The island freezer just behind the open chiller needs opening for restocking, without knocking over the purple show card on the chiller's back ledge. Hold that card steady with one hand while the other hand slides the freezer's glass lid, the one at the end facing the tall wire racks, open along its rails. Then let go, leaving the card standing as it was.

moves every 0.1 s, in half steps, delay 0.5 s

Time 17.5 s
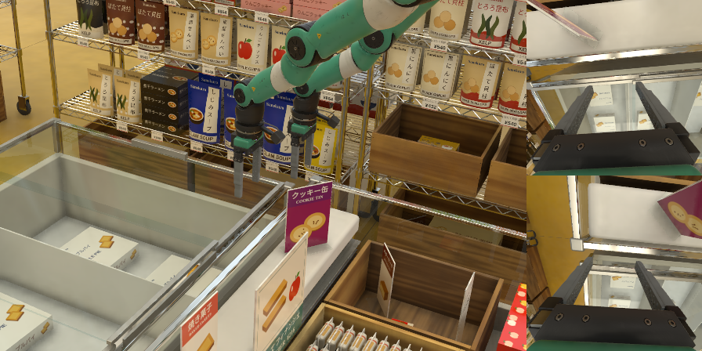C528 R531745716500600500456500410080e571641699 L496732664500600500456500410080e527627634

hold
R493500493499498502500 L494500498501500503500
R483500482497496508500 L485500497501498506500
R461498458495492518500 L465498492501494510500
R439496432495486530500 L445498486502490516500
R426488412495480537500 L431500477502486523500
R427478400493478541500 L428502472503486525500
R440466394493476541500 L428500468503484525500e510534466
R454456391493474541500 L431498463501484524500e516542460
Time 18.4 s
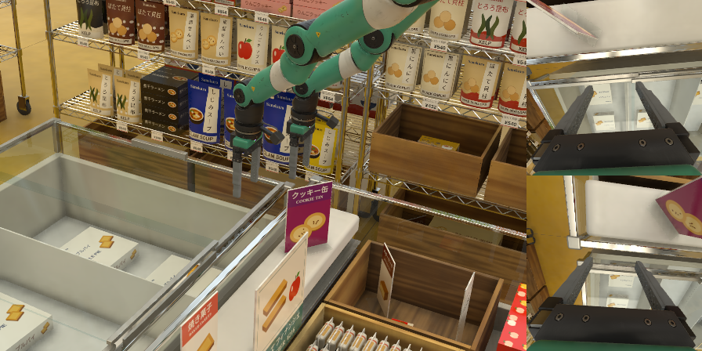C528 R528745713496600499458497409080e573642697 L493732664497600501457499410080e526627634

R473446387493472541500 L437498454501484524500e520544458
R490438384494470539500 L439498451501484524500e515534462
R507432383493468536500 L442496443501482524500e516532460
R521428383493466533500 L445496438499480523500e518532462
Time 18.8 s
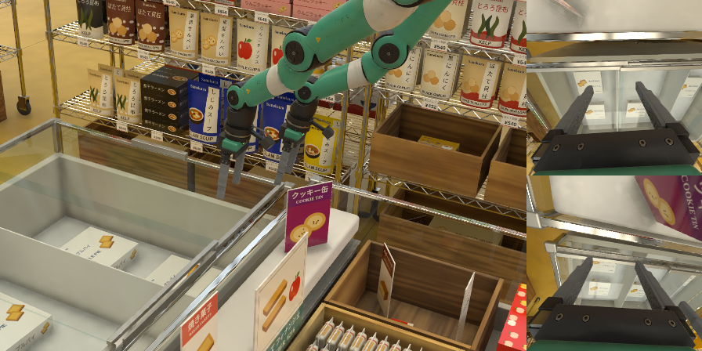C528 R517743699477597495469487406080e579647691 L483732660485599501464496407080e525629631

R536426385492464531500 L450492434499480523500e521534461
R549424388493462529500 L454490432500480522500
R559426391494460527500 L456486428500480522500
R566428395495460526500 L460484426499480521500
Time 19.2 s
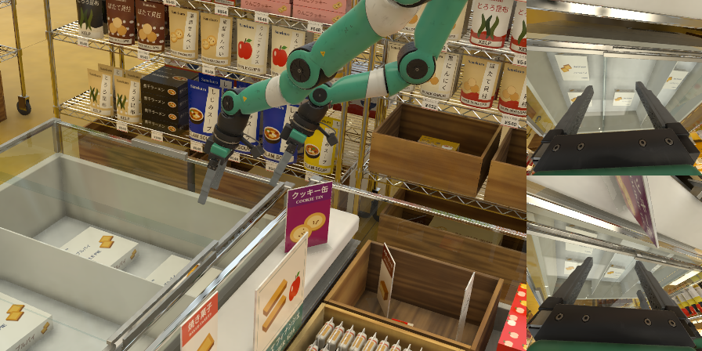C528 R512733679456589486490480403080e593653684 L471731652471596500474492404080e528635624

R573430399495458523500 L464480424499480521500
R576432401496456521500 L466478423500480519500
R581438405497454519500 L467476422500480519500
R582442407498454518500 L469474420501478517500
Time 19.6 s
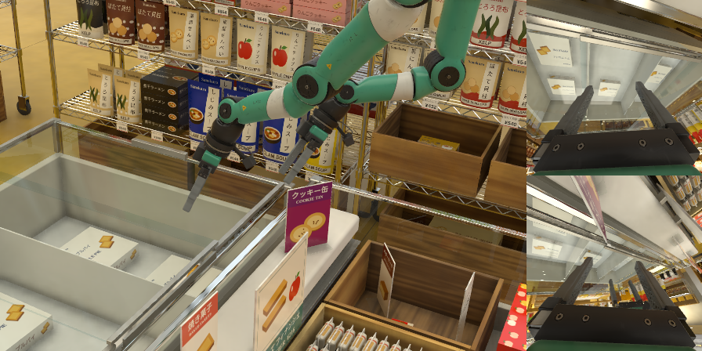C528 R519720659445579472515477404080e609656681 L462730640459591496488490401080e531641617

R583448413496454517500 L472470422501480517500
R583452416497454515500 L472468422501480517470
R585456417497454515500 L472468425501480517500
R582458417499454516500 L472468425501480517500
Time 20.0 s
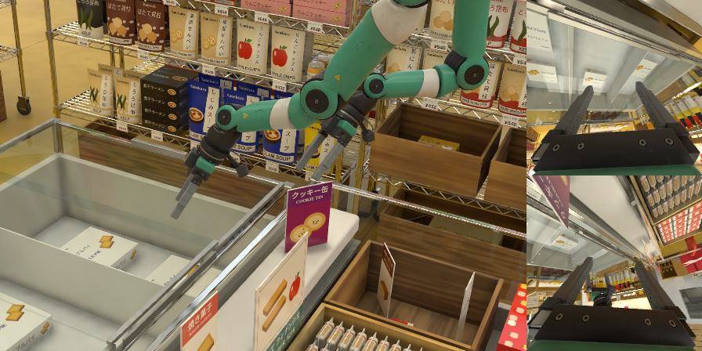C528 R531708641444571457542479411080e623655684 L456726627450586490501489401080e535645610

R582460417496454517500 L472466425501480517500
R581460416497454515500 L474466423501480517500
R582460415495454516500 L474466423502482516500
R582460410495454516500 L472466422502482516500
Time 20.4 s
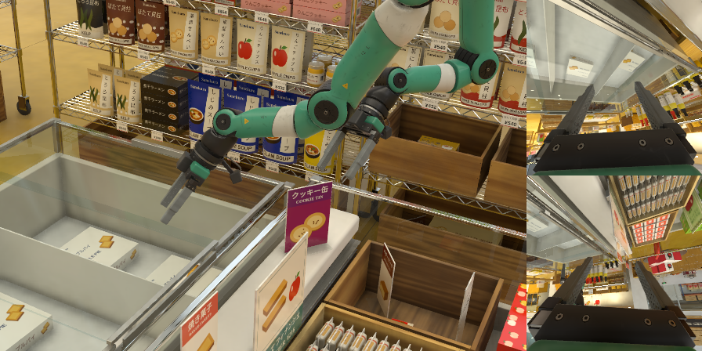C528 R546698626451565442566484426080e629654689 L450721613443581484514491401069e538648604

R579460411495456516500 L473470428502482516500
R573460414494460513500 L477474433502484516500
R558464428493470510500 L482480448501488513500
R541474448494478506500 L487486461501490510500
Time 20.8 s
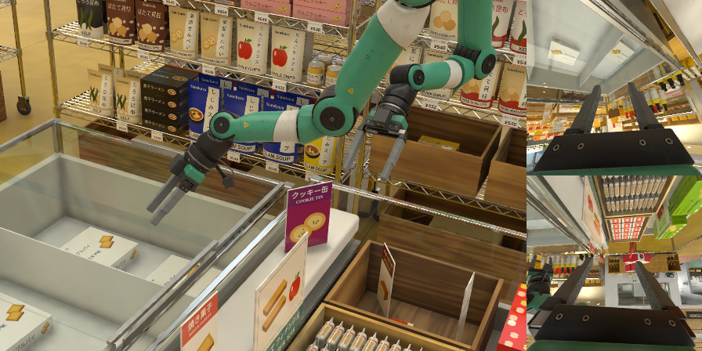C528 R562690609464560428586492450080e628653695 L445715598437574477528495404050e540650599

R525484469495488504500 L493492478
hold
hold
hold
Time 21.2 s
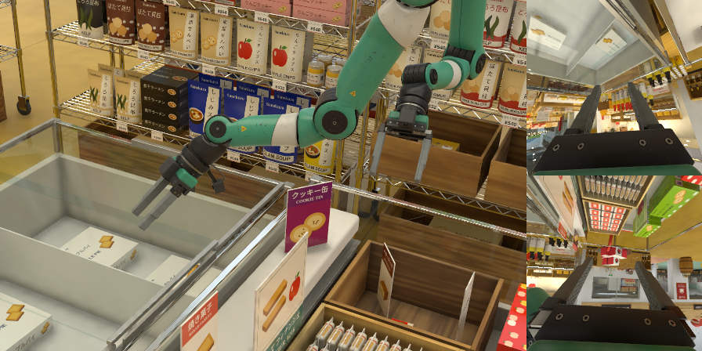C528 R573684596476555420595498470080e624654695 L441710587433569472537499407050e540650597

hold
B501499497
B505498490
B509496479
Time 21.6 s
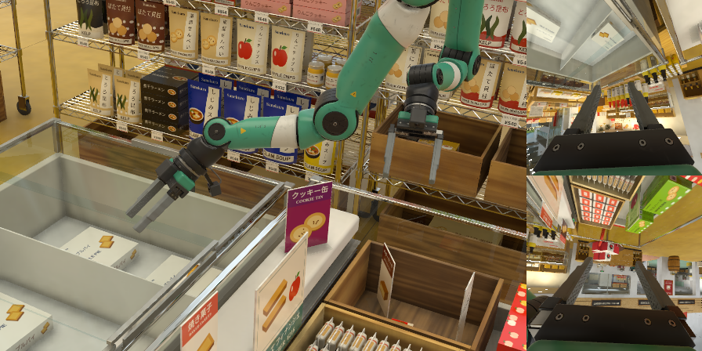C528 R578681591480553417597500477080e621655694 L439709583432567470540500408050e539650595

B514493467
B518490457
B523488448
B526486440
B529484432
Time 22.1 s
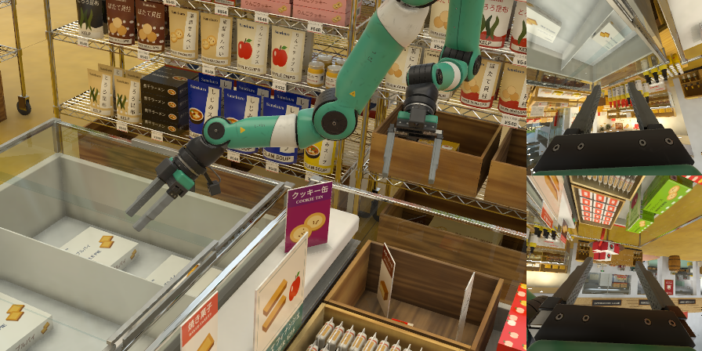C528 R577681591480553417597500476080e621655694 L438709585432567471539500408050e538650597

B531482426
B533481422
B534481419
B535480417
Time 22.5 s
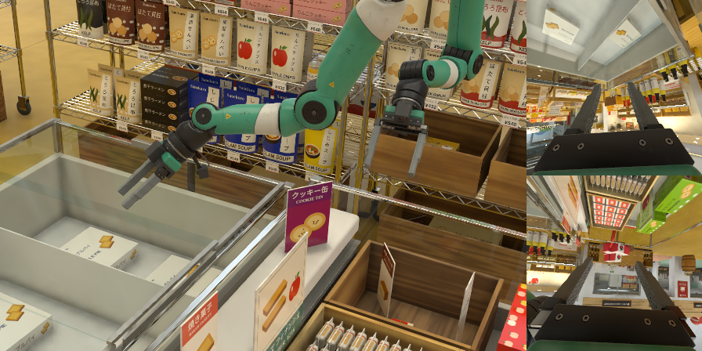C528 R567681600470553420594500465080e623655697 L429709610429567479528500404050e529650610

B535480417
B534480419
B532481422
B531483427
